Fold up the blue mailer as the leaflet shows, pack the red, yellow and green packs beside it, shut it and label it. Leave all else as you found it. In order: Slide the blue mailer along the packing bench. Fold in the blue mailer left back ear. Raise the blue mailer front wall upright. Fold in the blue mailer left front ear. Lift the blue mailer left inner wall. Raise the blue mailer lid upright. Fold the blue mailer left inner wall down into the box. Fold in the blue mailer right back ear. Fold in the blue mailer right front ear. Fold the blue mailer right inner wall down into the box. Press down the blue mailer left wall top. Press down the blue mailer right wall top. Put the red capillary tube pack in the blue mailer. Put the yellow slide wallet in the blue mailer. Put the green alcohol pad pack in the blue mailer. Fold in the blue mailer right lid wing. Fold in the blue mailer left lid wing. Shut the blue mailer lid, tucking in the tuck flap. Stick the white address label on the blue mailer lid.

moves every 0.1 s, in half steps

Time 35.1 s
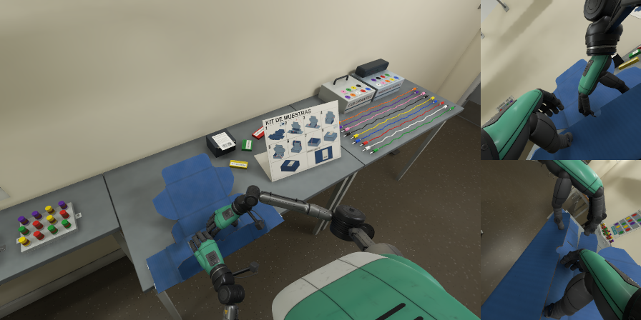C547 R496733368491599513411498455087t515495624i521598625m504597625r488598622l472598606e599687353 L480720346466576556540565436047t516482624i521421625m504421625r487420622l473418609e496724223

Rt504511502i501498501 L509486443515498509500e508490428
Ri501497501 L514494430514500511500t499498500
L499508430508504507500t499501500
L471522432501512502500t498503501
L447524438495520498500t498504501
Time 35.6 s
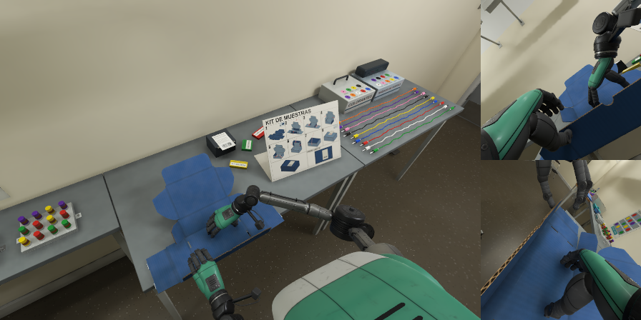C547 R496733369491599513411498455086t515496624i521598625m504597625r488598622l472598606e599687353 L480718329464568564533573441044t517480624i521421625m504421625r487420622l473418609e494718200

Rt504511501 L434518449491524495500t498504501
Rt504512501i501496500 L440508484486528493500t499504500e370420467
Ri501496501 L452504535481530493500e350430528
Rt504512502 L469500563480530494500t500502500
L490502564478532495500
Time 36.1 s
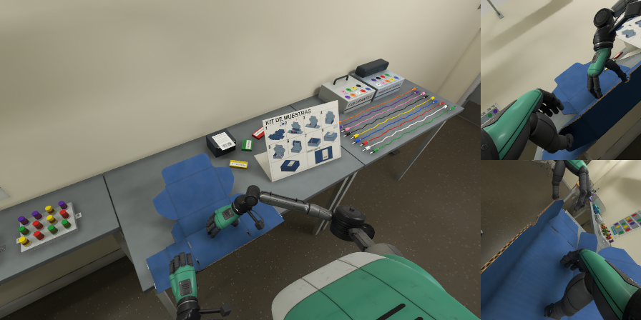C547 R496733369491599513411498455087t515495624i521598625m504597625r488598622l472598606e599687353 L467720328484577561519563425051t515487625i521421625m504421625r487420622l473418609e461699198

Rt504513502i501495501 L509502558480532496500
L524502551483532497500
L534502544486530498500
Rt504514502 L539500537488526499500
L534500526493520499500t503498499
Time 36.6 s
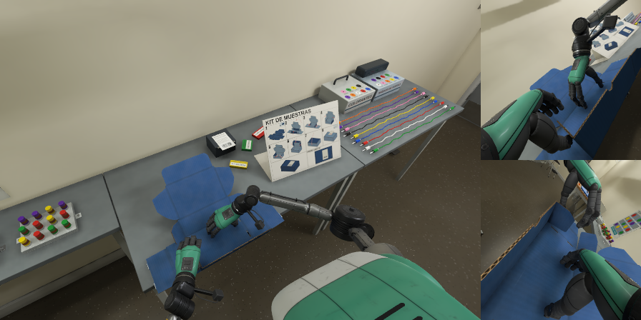C547 R496733369491599513411498455087t515495624i521598625m504597625r488598622l472598606e599687353 L475721340501586551497551414051t513487625i521421625m504421625r487420622l473418609e445689215

L516502515
Rt504515502i501494501 L503502507t504497500
Lt503498500
hold
hold
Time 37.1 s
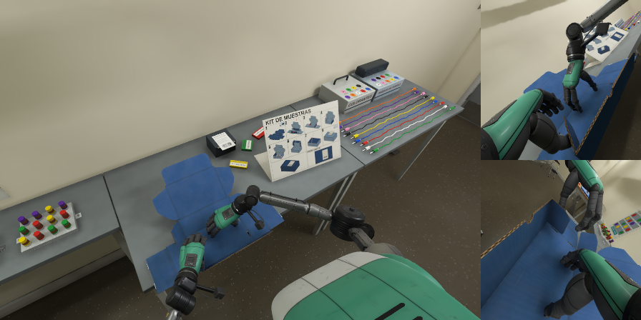C547 R496733369491599513411498455086t515496624i521598625m504597625r488598622l472598606e599687353 L477721341503586550494550414050t515486624i521421625m504421625r487420622l473418609e445689217

hold
Rt504516502
Ri501493500 L481500491502492499500t501505501i500494500m500494500r500494500l500494500
L451494465507476497500t501512501i500489500m500489500r500489500l500489499
L443496445510468493500t501519500i500485500m500486500r500485500l500488497e517484422
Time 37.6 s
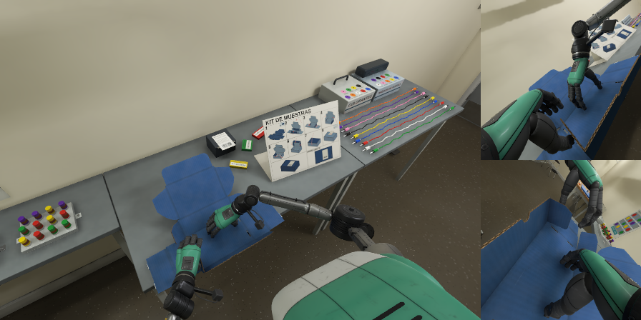C547 R496733369492599513411498455086t515496624i521597625m504597625r488598622l472598606e599687353 L472720338500585553501553415061t516491625i521415625m504415625r487414622l473411609e446688211

R504536500496498502500 L464500437512474488500t500513499i500490500r500490500l500492497e520478420
Rt503517501 L484502437511484486500t499505500
Rt503517502i501493502 L496508438511486482500t499500500
L499512441515484475500
L500516443514482469500t499499500
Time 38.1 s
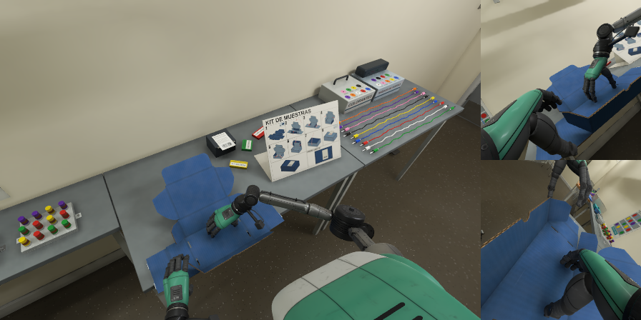C547 R496733369491599513411498455086t515496624i521597625m504597625r488598622l472598606e599687353 L468720320503578562525560424082t516502625i521405625m504405625r487404622l473403606e456685190

L493524452511478462500l500501501
L491530467510476456500
L491532480511476453500l499500500
L492534488510476451500l500499500
L491534491510476451500
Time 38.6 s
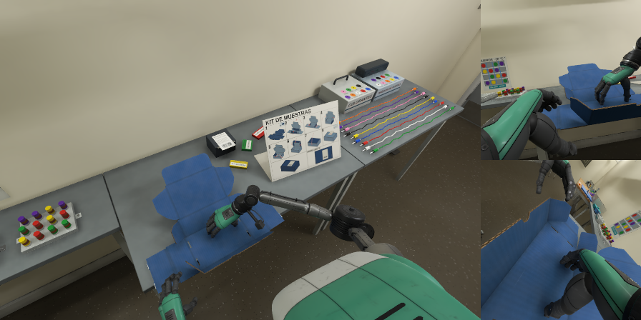C547 R496733369491599513411498455086t515496624i521597625m504597625r488598622l472598606e599687353 L467726311518567572563549440082t515502625i521405625m504405625r487404622l472403606e480696179

L491534491509476452500
L494534492508476450500
L494534492508476450500
L494534492509476452500
L493534490509476452500
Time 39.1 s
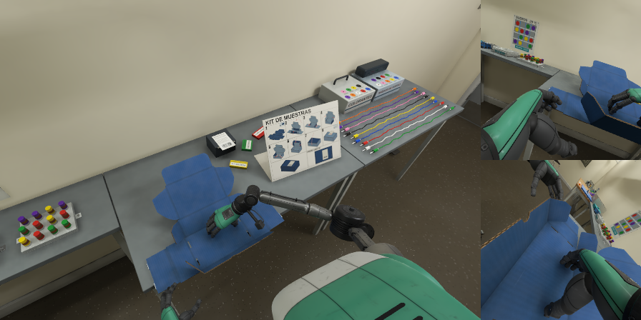C547 R496733369491599513411498455086t515496624i521597625m504597625r488598622l472598606e599687353 L466734308527549583590517461082t515502625i521405625m504405625r487404622l473405607e497703179

Ri501492501 L496534491510478451500
L496534491510478451500
L494534492509476452500e536508506
Ri501492502 L493532494508478455500t500502500i500498500m500497500r500498500l500497499
L481520522504490471500
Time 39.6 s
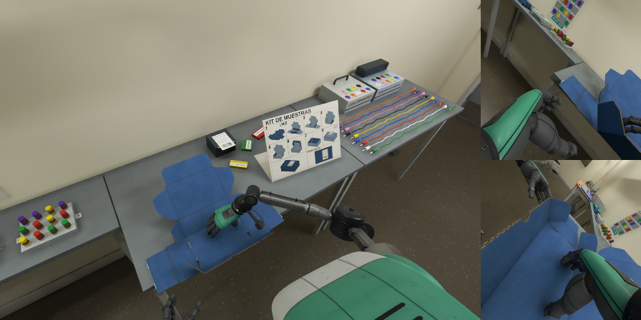C547 R496733369491599513411498455086t515496624i521597625m504597625r488598622l472598606e599687353 L465742305525529592596477481083t515502625i521404625m504405625r487404622l473404607e507705180

L466504551500504491500t500502500i500498500r500498500
L469490552496508511500t500502500i500498500m501498500r500498500l500498499
L483480534494506525500
L498470519494502534500m500499500
Rt502517501 L503464512495498537500m500499500r500499500
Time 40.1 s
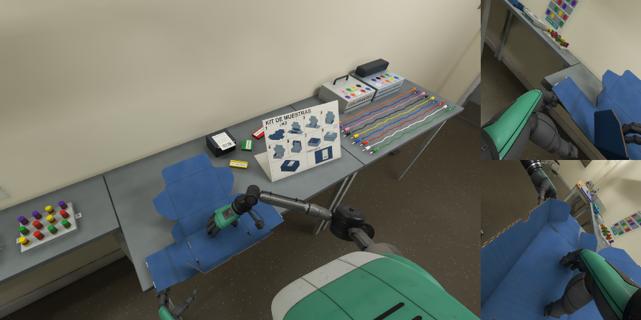C547 R496733369491599513411498455086t515496624i521596626m504597625r488598622l472598606e599687353 L461739314525533591597488478089t515505624i521401625m504401625r487401622l473401605e501710187

Ri501493500 L506462508495496537500
L509460509495498537500t500501500i500499500m500499500r500499500l500499500
L516454515497498537500
L523446520500496533500t500502500i501498500m500498500r500498500l500499499
Rt502518502 L534448526499500531500i501498500
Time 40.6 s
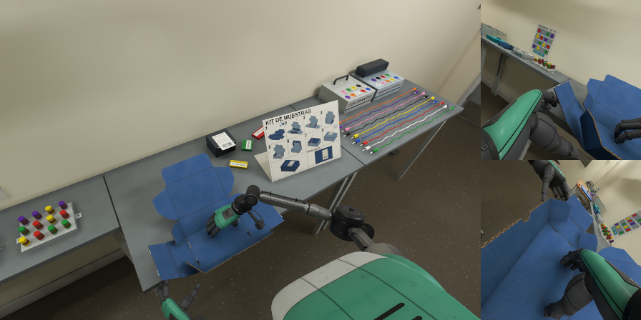C547 R496733369491599513411498455086t515496624i521597625m504597625r488598622l472598606e599687353 L464726317509542590596520481092t515507624i520400625m504400625r487400622l473401605e515713191

L543456531498504529500t500501500i501497500m500498500r501498500l499497498e531506519
L543468531496510530500e514504511
Ri501493502 L542478529495514531500t500502500i501498500m500497500r500497500l499495497e498504505
L547486531493516532500t500502499e494504505
L550494532493514528500e494504507
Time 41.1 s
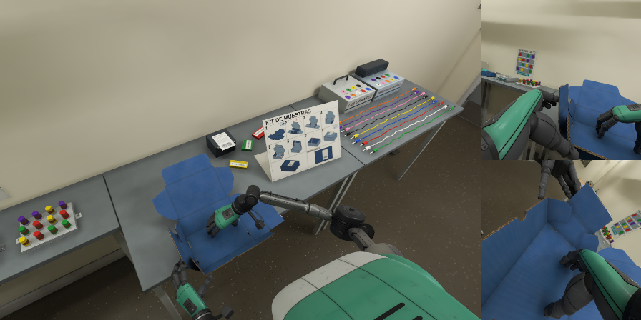C547 R496733369491599513411498455086t515496624i521597626m504597625r488598622l472598606e599687353 L476718324505547588584546471096t515510624i521395625m504396626r487396622l473401605e519715195

L528502518498504501500e502502504
Rt502518502 L500506500502494471500e509500500
L483508492504488456500
L481508493508486455500e507498501
L480508494510486456500e494498496
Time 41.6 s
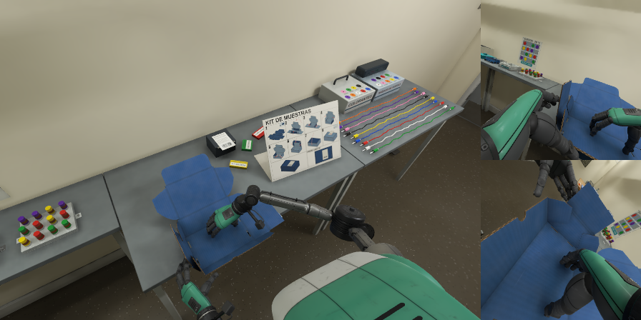C547 R496733369491599513411498455085t515496624i521597626m504597625r488598622l472598606e599687353 L478718324510543590593528477096t514510623i521395625m504396625r487395622l473400605e521715195

Ri501493501 L479506492508486456500t501501500l499496498e484500494
L477508493508484456500e480502496
L475510494510484456500m500499500r500499500e479502497
Ri501493500 L477514498510484456500e474502497
L479518498508484456500e470502496
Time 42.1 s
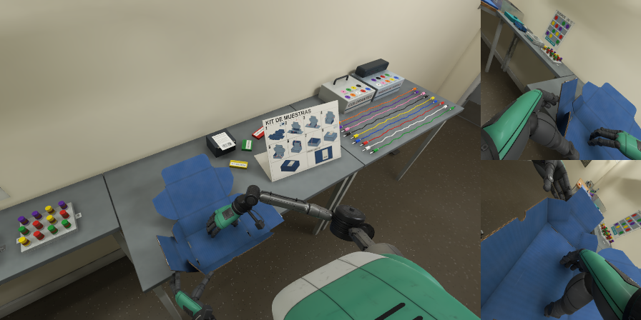C547 R496733369491599513411498455085t515496624i521597625m504597625r488598622l472598606e599687353 L473720321511530595599489492096t516511623i522396625m504395626r487395622l472397603e516715194

L486522504509484458500e474504501
Rt503518502 L491524509507482459500t500501500i500498499m500499500r500499500l500499500e480508509
L495526513503478459500e490514522
L496522515500474462500e497516532
Ri501493502 L497514512500482476500e500512524
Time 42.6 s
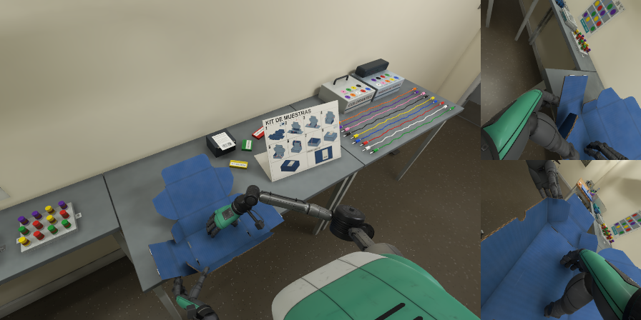C547 R496733369492599513411498455086t515496625i521597625m504597625r488598622l472598606e599687353 L470725322501522598588453509096t516512623i521398625m504394626r487393622l472398603e512717198

Rt503517502 Li500496499e500506509
hold
hold
hold
Ri501493501
R507516501t502517501
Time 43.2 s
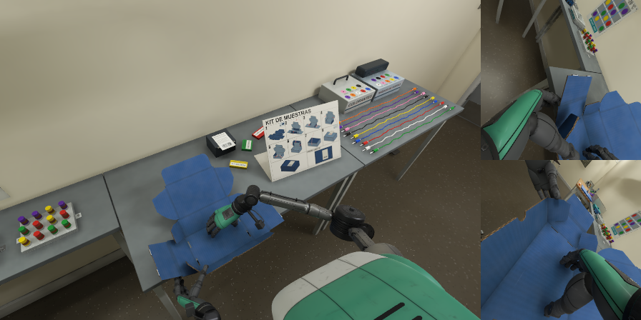C547 R496733369491599513411498455085t515496625i521596626m504597625r488598622l472598606e599687353 L470725323499521598586450512096t516512623i521394624m504394626r487393622l472398603e512718199

R515470504496500502500
R519428509492506502500t501506500i500494500m500495500r500495500l501498501 L497502503
R525402517484518503500t499499499i499495499m500489500r500489500l501493503e528464513
R532418522475528503500t499502499i499492499m500488500r500488500l501491503e531470510
R534452531466536503500t499507499i500490499m500488500r500488500l500489502
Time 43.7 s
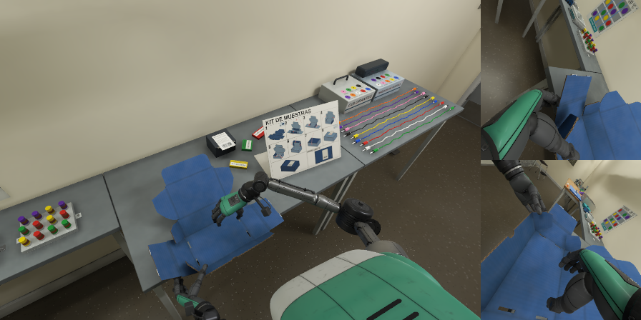C547 R502716372491600503406493466063t515508625i521586625m504587625r488587622l473591609e606681355 L470725323500522598586450511096t516512623i521394624m504394626r487393622l472398603e512718199

R534480535459542501500t500509499i500488500m500488500r500488500l500489501
R533490538456544500500t500510500i500488500m500488500r500488500l500488500
R532494536456544500500t500510500i500490500m500489500r500489500l500489500
R534496535459544501500t500508500i500495500m500495500r500495500l500496500
R536496534459542501500t500503500i500498500m500497500r500496500l500496500
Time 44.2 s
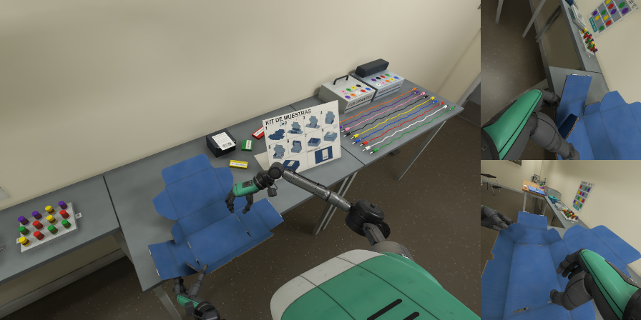C547 R511712380484594469401486510032t515523624i521569625m504570625r488571622l473574609e614682354 L470726323500522598586450512096t516512623i521394624m504394626r487393622l472398603e512718199

R536496534459542501500t500499500i500501500m500500501l500497500
R536498534459544501500t501512497i500492498m500496499r500499500
R535496532459544501500t500501500i500499500m500499500
R535496532459544501500t500507499i500497500m500497499e534494493
R535498532458542500500t499496501i500503501m500501500e534492493
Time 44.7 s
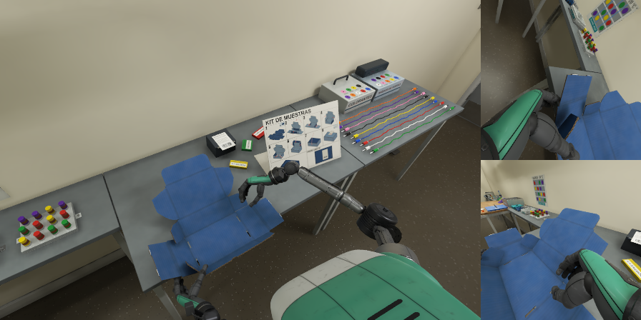C547 R519710388464576445415497552023t515528624i521566625m504567625r488569622l473571609e624682351 L470726323500522598586450512096t516512623i521394624m504394626r487393622l472398603e512718199

R531500534457542502500e531496490
R526504537458544504500
R516510539460544505500i500501500
R504518542461544507500
R490524544460546510500
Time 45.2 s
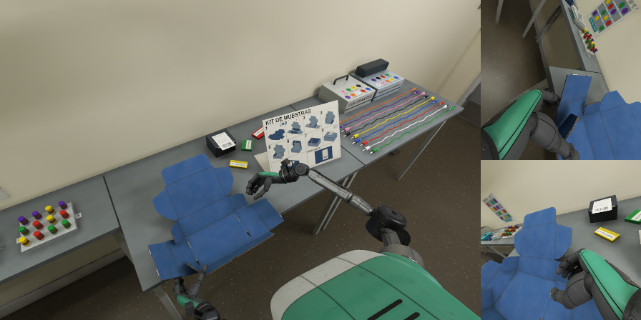C547 R524711398437550440442521578027t515526624i521568625m504568625r488569622l473571609e629682349 L470726323500522598586450512096t516512623i521394624m504394626r487393622l472398603e512718199

R480532547462546509500
R474536549463546511500
R472536548464546512500
R472536548463548511500
R472534548463548511500
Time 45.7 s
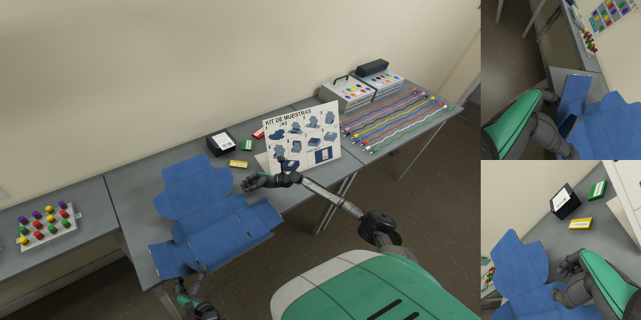C547 R516719413411524460474547585027t515526624i521568625m504568625r488569622l473571609e623688349 L470726323500522598586450512096t516512623i521394624m504394626r487393622l472398603e512718199

R466528531471534509500e468504508
R453516499486510504500
R443504476497490499500
R440502466499482498500 L500500500
R439502464500482500500
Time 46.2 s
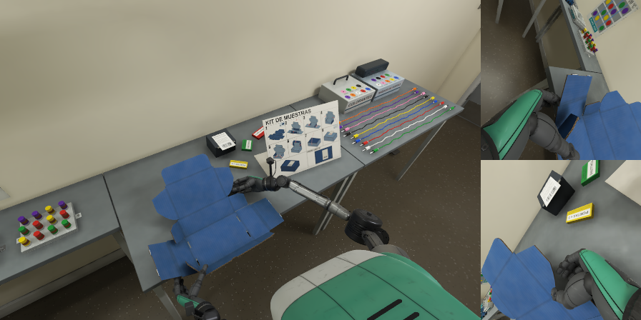C547 R503723413408515464479557579027t515526624i521568625m504568625r488569622l473571609e612689350 L470726323499522598586450512096t516512623i521394624m504394626r487393622l472398603e512718199

R439502464500482500500
R451502470500486500500t500504500i500496500m500496500r500495500l500495500
R476500482500492500500
Rt500504500i500495500m500496500r500495500l499495500
R502496499t500504500i500495500m500496500r500495500l499495500
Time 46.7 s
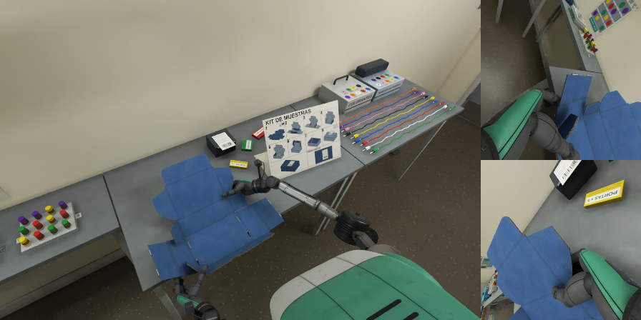C547 R494723406412515455471557576020t515529624i521564625m504564625r488564622l473566609e604691351 L470726323500522598586449512096t516512623i521394624m504394626r487393622l472398603e512718199

Ri500495500m500496500r500495500l500495500
Rt500503500i500495500m500496500r500495500l500494500
Rt500504500i500495500m500496500r500495500l500494500
Rt500504500i500495500m500496500r500495500l500494500
Rt500504500i500495500m500495500r500494500l500494500
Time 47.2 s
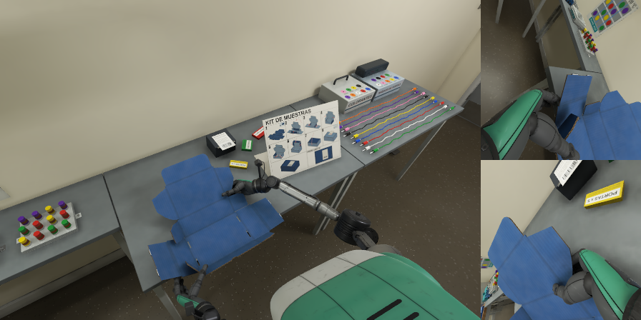C547 R494722406412515455470557576007t515535624i521556626m504558625r488556622l473557610e605690351 L470726323500522598586450512096t516512623i521394624m504394626r487393622l472398603e512718199

Rt500504500i500495500m500495500r500495500
R500500500t500499500i500499500m500495500
Rt500501500i500497499m499500500r500497500l500498500
Rt501517494i499490496m500498498r500497500l500498500
Rt504533485i498482492m501494496
